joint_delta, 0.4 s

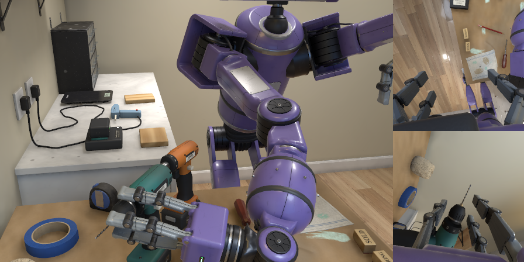R joints 111 5 115 44 -12 84 5, 681 -456 179, -28 -94 18, 32 8 94, 57. L joints 141 70 -82 95 -66 100 -122, 581 125 324, 0 0 -100, 0 -100 0, 128. Torso joints 357. Camera 1222 -433 545, -92 16 -36, 17 98 0

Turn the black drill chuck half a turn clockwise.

R495502495501495499498474 L500499500499500500500500
